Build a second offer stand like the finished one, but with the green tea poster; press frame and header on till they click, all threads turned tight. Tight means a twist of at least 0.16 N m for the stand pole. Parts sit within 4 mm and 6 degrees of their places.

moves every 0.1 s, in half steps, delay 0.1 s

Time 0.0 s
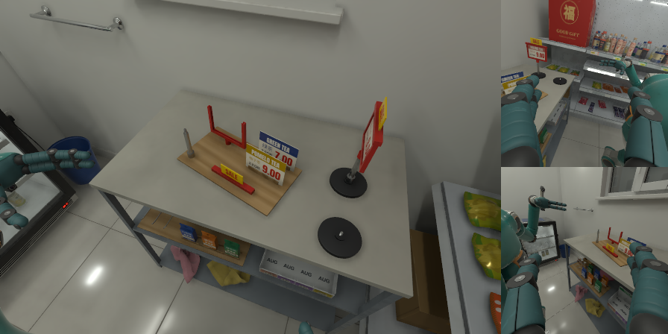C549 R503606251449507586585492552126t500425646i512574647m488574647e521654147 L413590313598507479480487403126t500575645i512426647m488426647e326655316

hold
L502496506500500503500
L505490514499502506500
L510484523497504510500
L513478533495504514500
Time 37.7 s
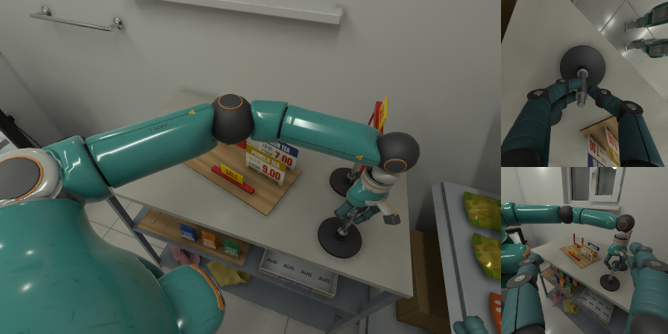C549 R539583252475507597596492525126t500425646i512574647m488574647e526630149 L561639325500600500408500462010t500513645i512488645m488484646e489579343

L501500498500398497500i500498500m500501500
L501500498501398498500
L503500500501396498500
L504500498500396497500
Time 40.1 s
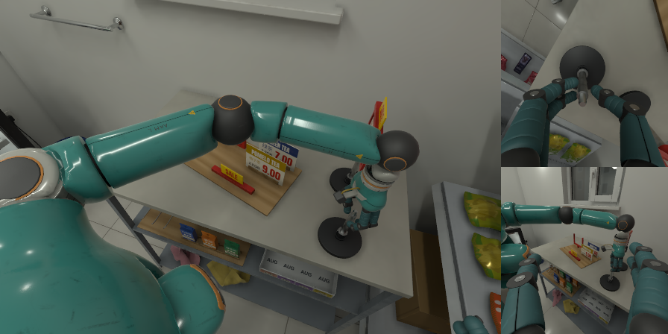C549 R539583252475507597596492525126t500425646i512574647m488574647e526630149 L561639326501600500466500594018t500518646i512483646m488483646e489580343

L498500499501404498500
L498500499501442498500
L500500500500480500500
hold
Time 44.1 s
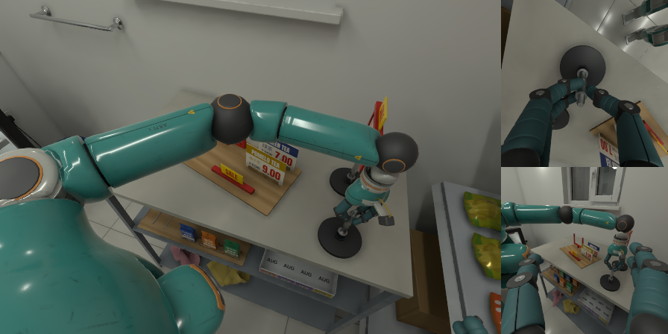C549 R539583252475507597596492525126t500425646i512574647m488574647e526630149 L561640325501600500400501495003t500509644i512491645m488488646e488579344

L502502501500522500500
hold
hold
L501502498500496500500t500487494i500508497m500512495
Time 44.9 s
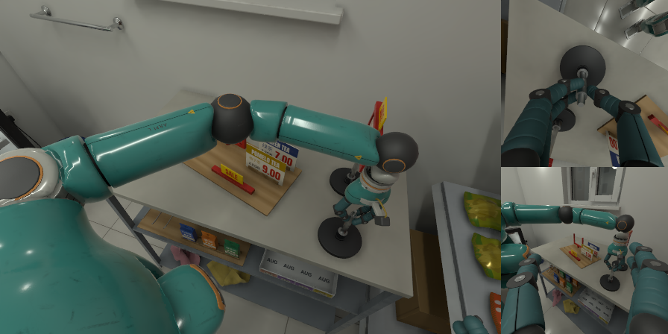C549 R539583252475507597596492525126t500425646i512574647m488574647e526630149 L561640325500600500402500478006t500512645i512491645m488485646e489579343

L501502498500390497500t500503500m500498500
L501500498501390498500i500496500
L501500498501392498500i500497500
L503500500501392498500
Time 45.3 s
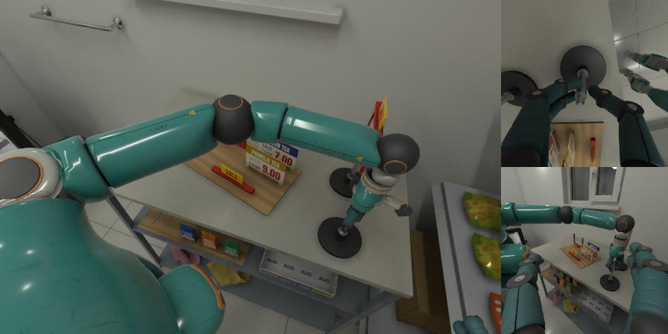C549 R539583253475507597596492525126t500425646i512574647m488574647e526630149 L561640324501600500442500419012t500514645i512487645m488483646e489579343

L503500500500392497500i500498500m500501499
L503500500500390497500
L503500500500392497500m500501500
L503500500500392500500i500501500
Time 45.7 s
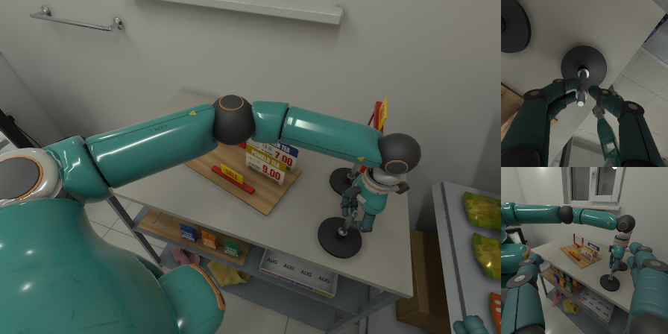C549 R539582253475507597596492525126t500425646i512574647m488574647e526630149 L562640324501600500521500402013t500515645i512485645m488484645e489579343

L502500501500392500500t500502500i500500501m500500501e502508494
L502500501500390497500
L502500501500390497500t500501500
L502500504501392498500i500501500
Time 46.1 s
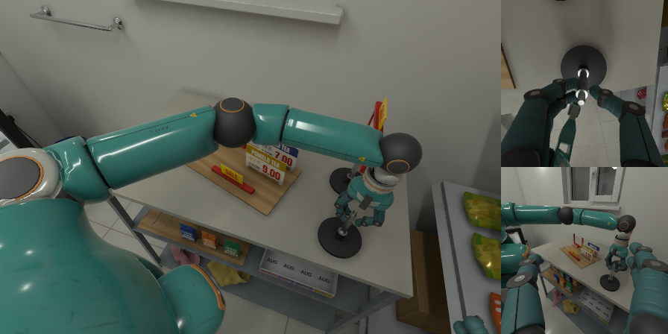C549 R539582252475507597596492525126t500425646i512574647m488574647e526630149 L562640325501600500586499449015t500516645i512485646m488484646e489580342

L502500504501392498500
L500500503501390498500t500501500i500499500m500499500
L500500503501390498500t500502501
L500500503500392497500i500498501
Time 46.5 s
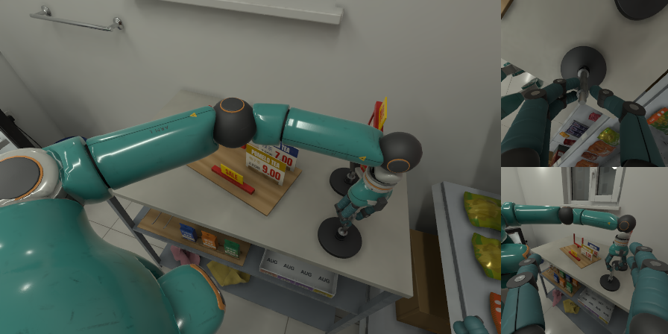C549 R539583252475507597596492525126t500425646i512574647m488574647e525630149 L562640325500600500592500539016t500517645i512485646m488484646e490580342

L497500503500392497500i500498501m500499500
L497500503501390498500t500501500
L497500500500398500500
L498500499498436499500
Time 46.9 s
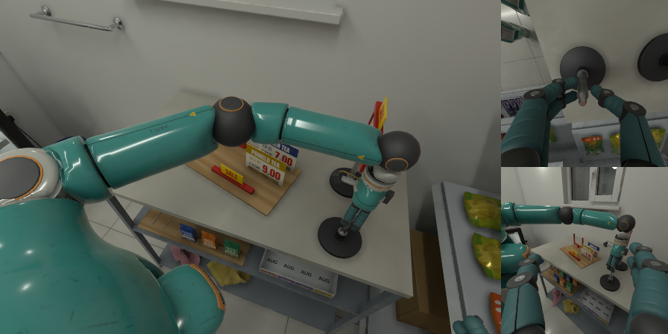C549 R539583253475507597596492525126t500425646i512574647m488574647e525630149 L562640326500600500544500590018t500518646i512483647m488483646e489580342

hold
hold
hold
L500498503t500495500i500505500m500505500
L500496503
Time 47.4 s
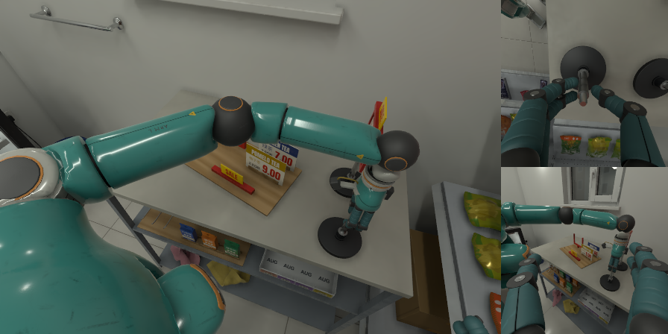C549 R539583252475507597596492525126t500425646i512574647m488574647e525630149 L562640326501600499527500596018t500518645i512483647m488483646e489580343

L500496503502502501500t500495500i500505500
L500500500502504501500t500495500i500505500m500505500
L500500500500508500500t500495500i500505500m500501500
L500500500500518500500t500499500i500501500
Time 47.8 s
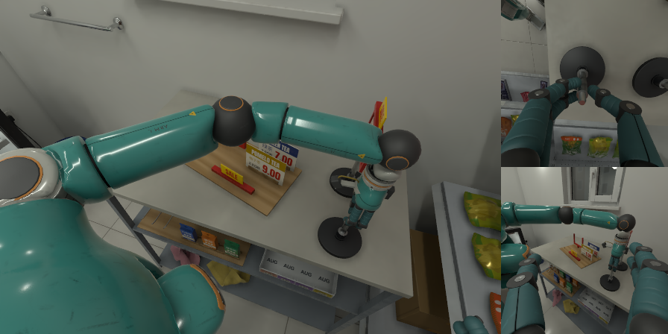C549 R539583252475507597596492525126t500425646i512574647m488574647e525630149 L562639326500600500529500596008t500513646i512488647m488487647e489580342

L500502500500550500500t500486493i500511495m500512495
L501504498499584502500t500473483i500522488m500523488
L501502498499598502500t500465474i500530482m500531482
L503502497500602503500i500526484m500530483
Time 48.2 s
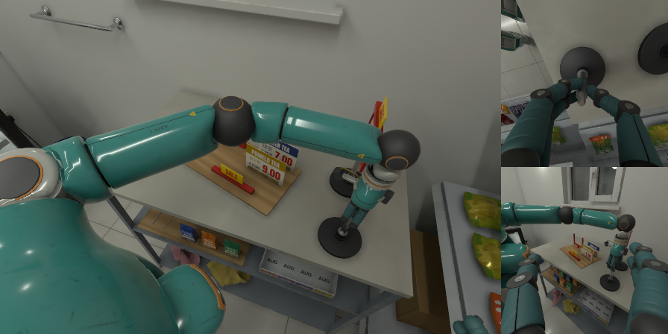C549 R539583253475507597596492525126t500425646i512574647m488574647e525630149 L562639326501600500575500566001t500510644i512494644m488489646e489580342

L501502496500602503500t500466476i500522488
L501502496500600500500i500520489m500531483
L498502496500600500500
L498502496500602503500
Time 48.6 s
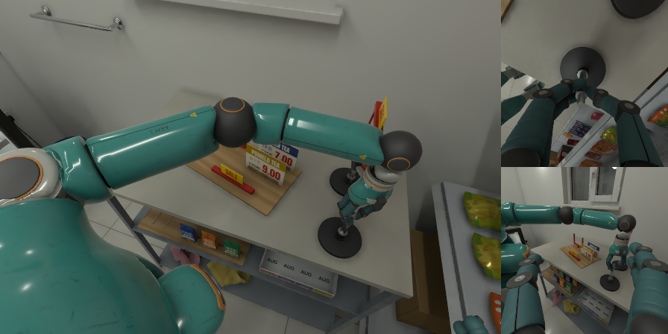C549 R539583253475507597596492525126t500425646i512574647m488574647e525630149 L563640326501600500600499505000t500509644i512495644m488488646e490580342

L498504496500602503500
L495502496500602500500
L494502498500602500500
L494504498500598503500
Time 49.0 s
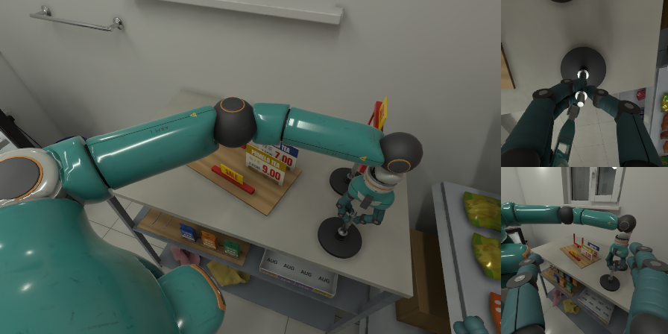C549 R539583253475507597596492525126t500425646i512574647m488574647e525630149 L563640325501600500568499427000t500509644i512495644m488488646e490580342

L496502499500578503500
L494502500499560502500
L494502500500552500500
L496502502500550500500
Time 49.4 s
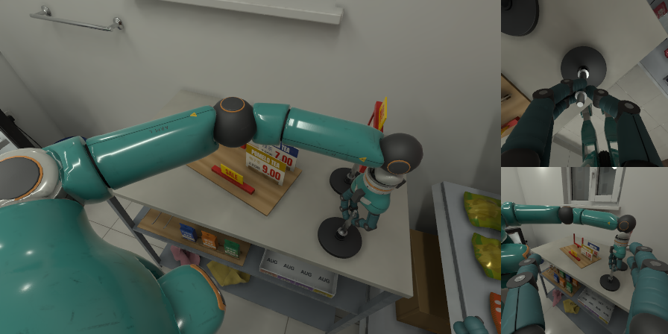C549 R539583252475507597596492525126t500425646i512574647m488574647e525630149 L562640324501600500523500403000t500509644i512495644m488488646e489580342

L496502502499550502500
L496502502499548502500
L495502503500548500500t500467477i500519490m500531482
L496502505500548500500
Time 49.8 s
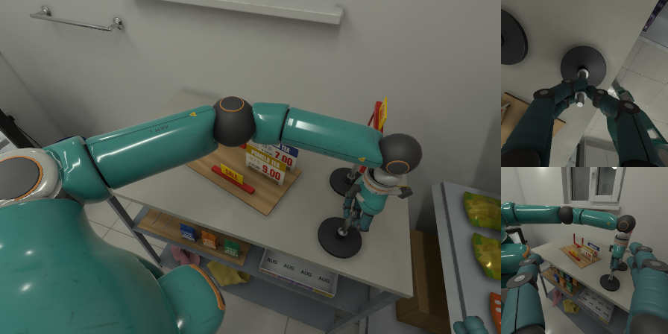C549 R539583252475507597596492525126t500425646i512574647m488574647e525630149 L562640324500600500491500400000t500509644i512497644m488488646e489580342

L496502505500536500500
L500500500500492500500
hold
Li500516491m500532481
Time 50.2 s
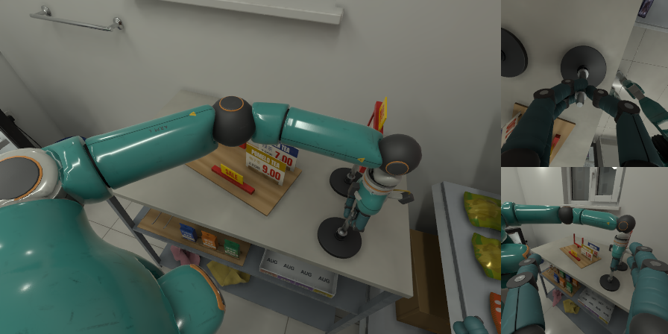C549 R539583252475507597596492525126t500425646i512574647m488574647e525630149 L561640324500600500480500402000t500508643i512499643m488488646e489580342

Li500512493m500534480
hold
Lt500475484i500509495m500527486
L500498503t500491496i500503499m500510497
L500496503t500501500i500499500m500499500
L500486503t500502500i500498500m500498500
L499472502t500502500i500497500m500497500
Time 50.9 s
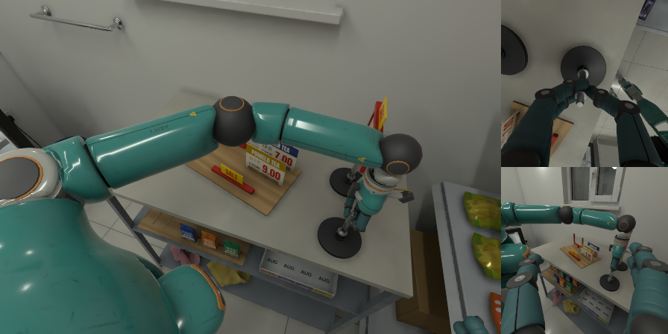C549 R539583252475507597596492525126t500425646i512574647m488574647e526630149 L562639324500600500481500402001t500510644i512498644m488486647e489579342

L499442502500504497500t500503500i500495500m500497500
L492424506500508500500t500513500i500480502m500489499
L474430528500510500500t500515501i500478503m500489500
L456452552499510502500t500512501i500483502m500492500
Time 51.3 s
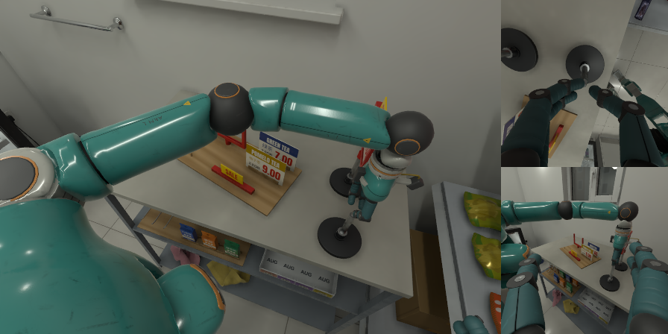C549 R539582252475507597596491525126t500425646i512574647m488574647e526630149 L560626326501600500477500403018t500518645i512488645m488479647e488574343

L441474570499508502500i500491501m500497500
L433492577499508502500
L431500578499510502500
L433500579499510502500
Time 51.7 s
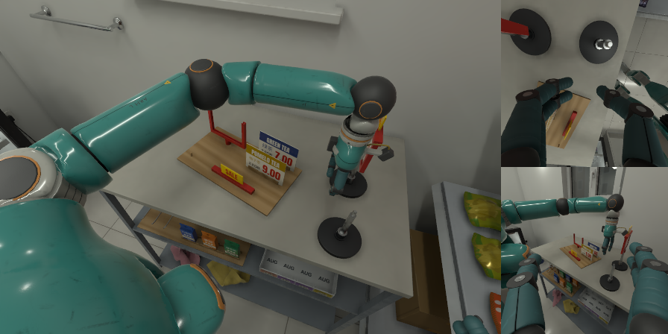C549 R539583253475507597596492525126t500425646i512574647m488574647e525630149 L547622341501600500470500405035t500527645i512475646m488474647e477570358

L433498579500510500500
L433500579500510500500
L433500579499508502500
L433500579500508503500
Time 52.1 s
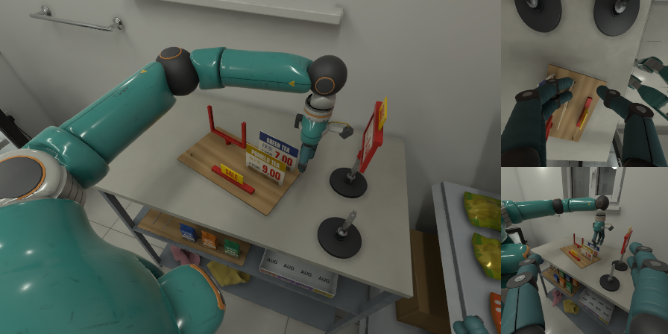C549 R539583252475507597596492525126t500425646i512574647m488574647e525630149 L532621359501600500463500407035t500527645i512475646m488474647e460570371

L433500577500510503500
L433500577499510502500
L433500579500508500500
L433500579500508500500
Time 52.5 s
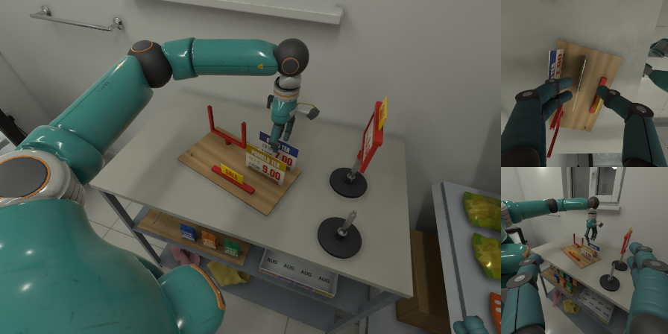C549 R539583252475507597596492525126t500425646i512574647m488574647e525630149 L517621376501600500457500410035t500527645i512475646m488474647e444570378

L433500579500510500500
L433500579499510502500
L433498579499510502500
L433500579500508500500
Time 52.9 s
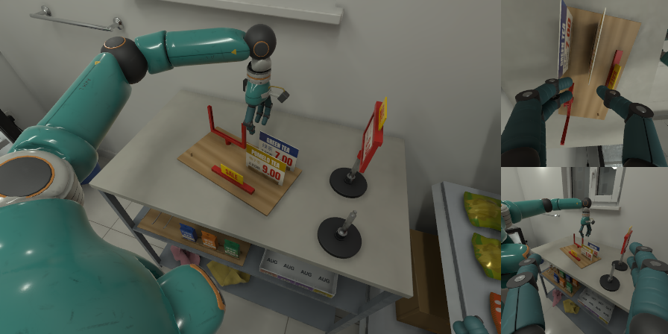C549 R539583252475507597596492525126t500425646i512574647m488574647e525630149 L502621394501600499450500413035t500527645i512475646m488474647e430570382

L433500579502508501500
L431500578502510501500
L434504575500510500500
L442512569500510500500
